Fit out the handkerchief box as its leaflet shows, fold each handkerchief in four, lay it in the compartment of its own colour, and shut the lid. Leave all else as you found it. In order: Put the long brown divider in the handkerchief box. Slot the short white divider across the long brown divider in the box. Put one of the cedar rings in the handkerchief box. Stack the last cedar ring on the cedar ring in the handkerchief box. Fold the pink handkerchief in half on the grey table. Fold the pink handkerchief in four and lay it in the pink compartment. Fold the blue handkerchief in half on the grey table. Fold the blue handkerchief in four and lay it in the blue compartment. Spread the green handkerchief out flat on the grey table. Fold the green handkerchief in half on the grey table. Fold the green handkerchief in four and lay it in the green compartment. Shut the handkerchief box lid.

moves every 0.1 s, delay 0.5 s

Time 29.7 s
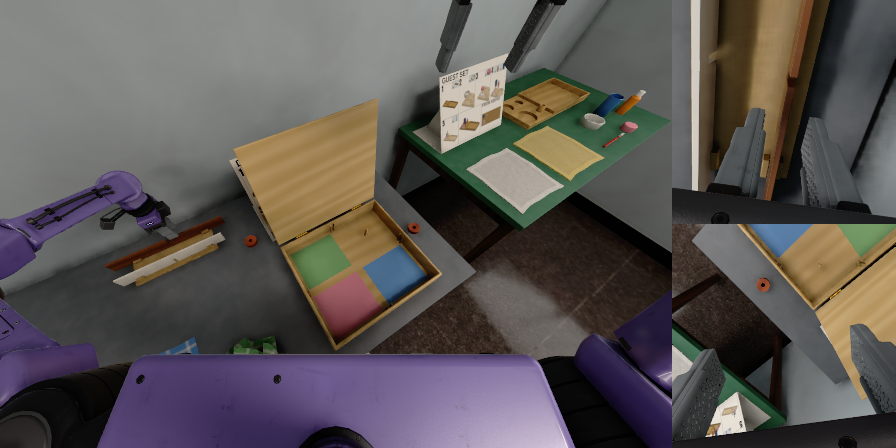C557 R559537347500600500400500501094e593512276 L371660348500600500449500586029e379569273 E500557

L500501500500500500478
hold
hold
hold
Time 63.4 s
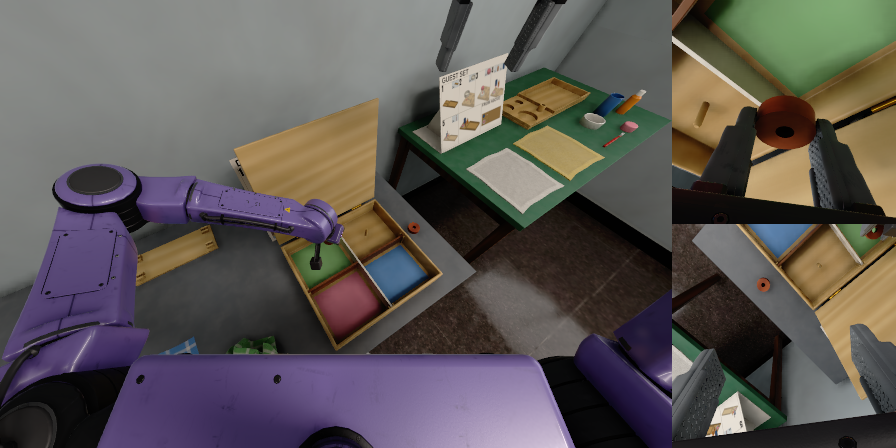C557 R559537347500600500400500501094e593512276 L505647339511593536406498534041e420567310 E500557

L514516511e518512498
L504511506e508508499
hold
hold
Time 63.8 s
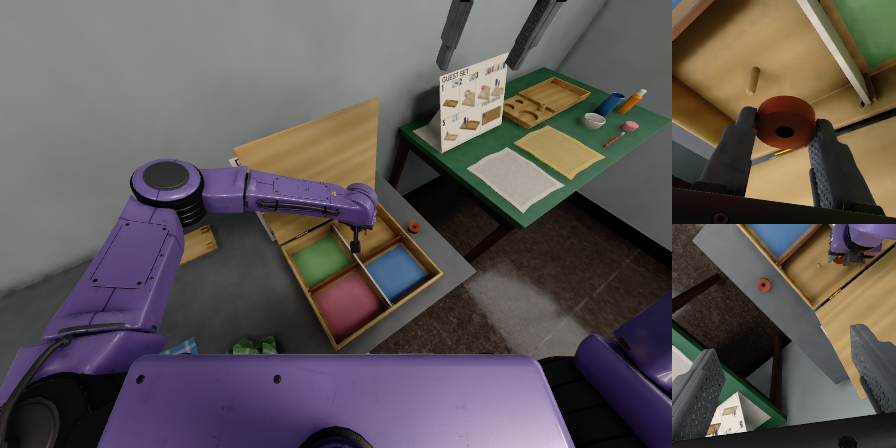C557 R559537347500600500400500501094e593512276 L526647349509593536404499526041e442569314 E500557

hold
hold
L500508501
L500516501
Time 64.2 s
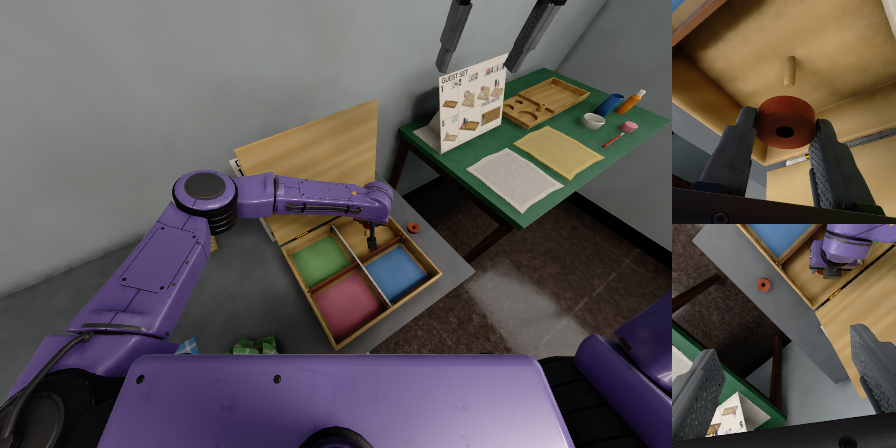C557 R559537347500600500400500501094e593512276 L534652354509593536403500524041e452575313 E500557

L501523502
L501524502500500501500
L501518502
hold
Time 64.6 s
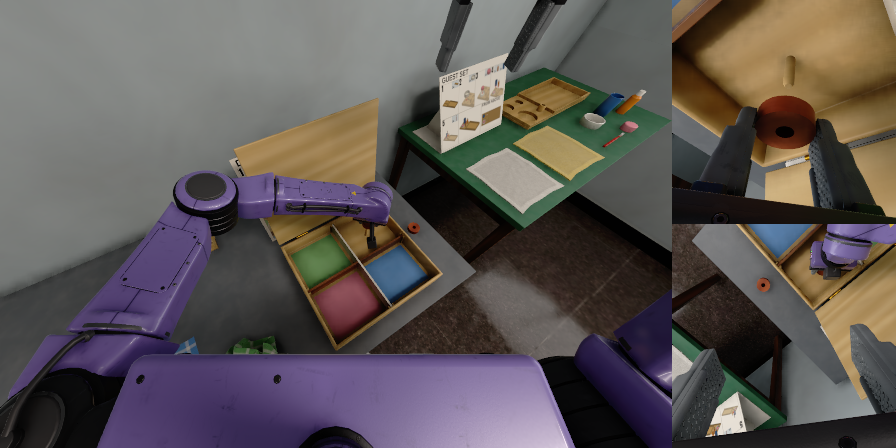C557 R559537347500600500400500501094e593512276 L534652354509593536403500524041e452575313 E500557

hold
hold
hold
L500501500
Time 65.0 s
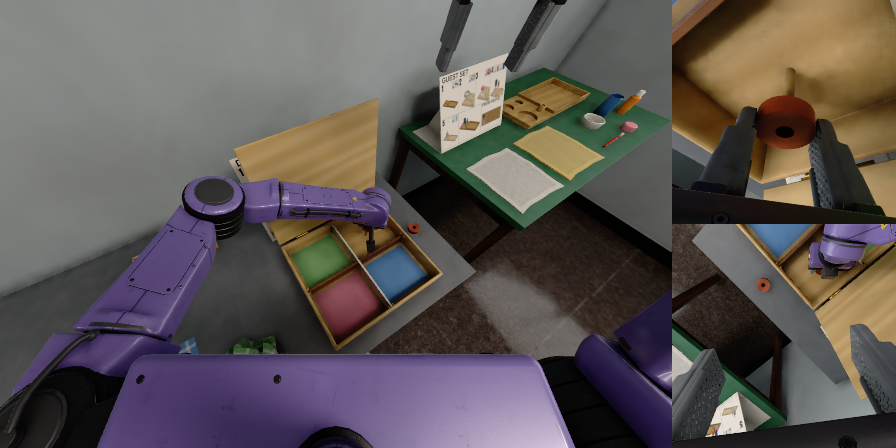C557 R559537347500600500400500501094e593512276 L534659355509593536403500524041e454578313 E500557

L500503500
L500505500e499506499
L500506499
L500507500
L500507500
L500508500
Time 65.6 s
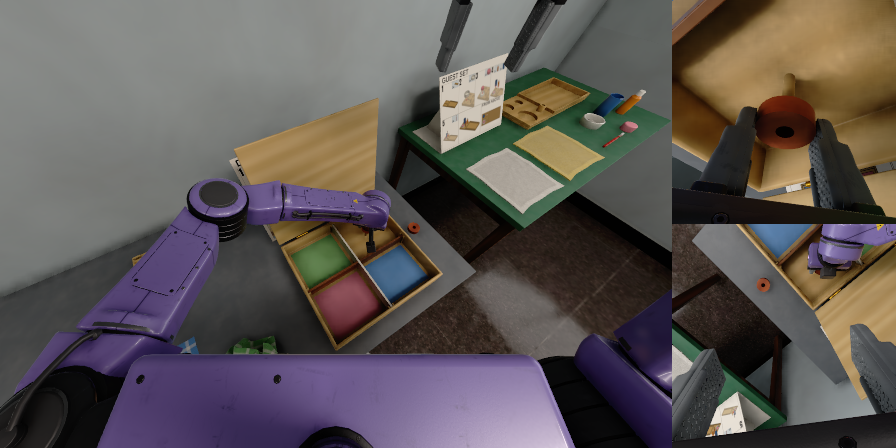C557 R559537347500600500400500501094e593512276 L534660355508593536403499524041e455579312 E500557

L500507499
L500507500
L500507500
L499507500
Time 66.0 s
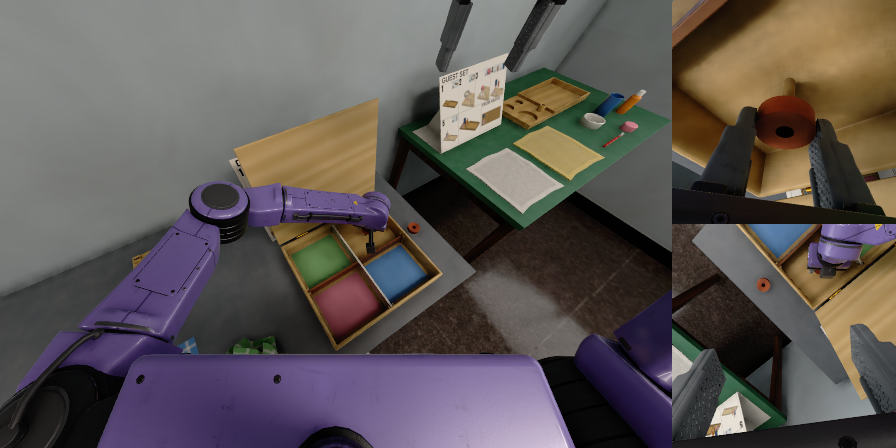C557 R559537347500600500400500501094e593512276 L534662355508593536403499524041e455580312 E500557

L500507500
L500507499
L500507499
L500507499
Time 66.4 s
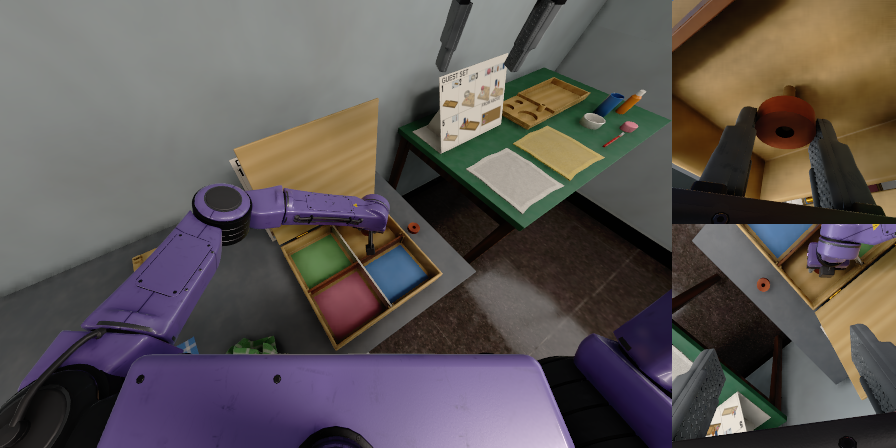C557 R559537347500600500400500501094e593512276 L534664355508593536403500524041e455582312 E500557

L500507500
L500507500
L500507500
L500507500
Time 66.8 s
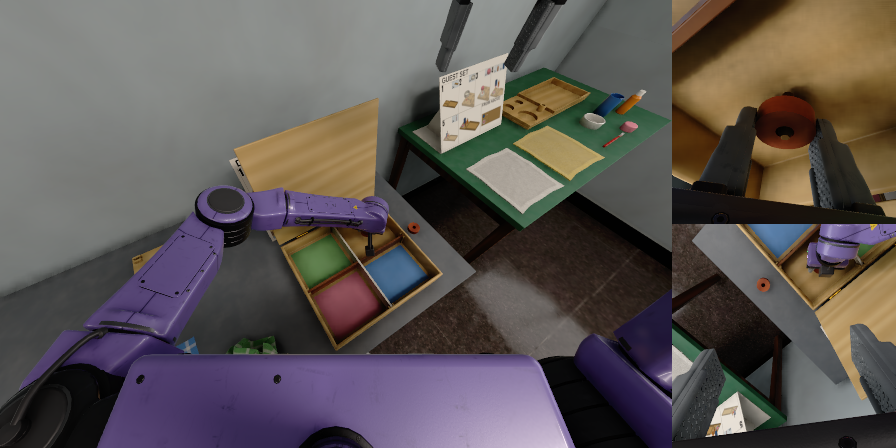C557 R559537347500600500400500501094e593512276 L534667355508593536403499524041e456583312 E500557

L500507500
L500506500
hold
L499502500
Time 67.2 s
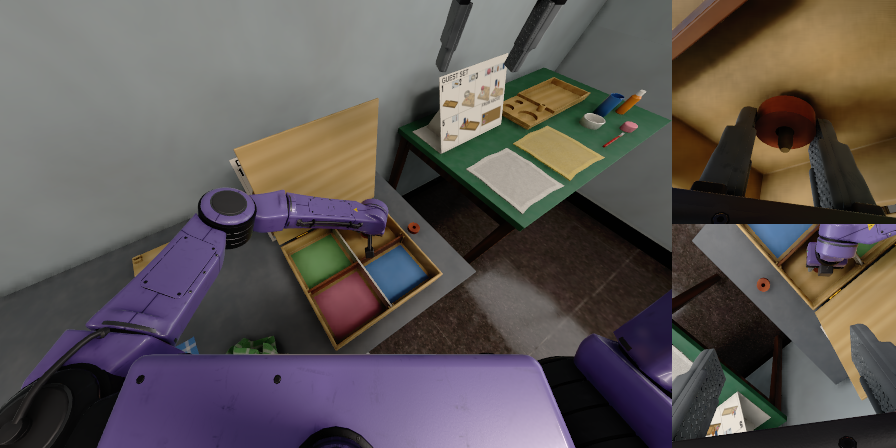C557 R559537347500600500400500501094e593512276 L534669355508593536403499524041e457584311 E500557

hold
hold
hold
R502510501500497500496
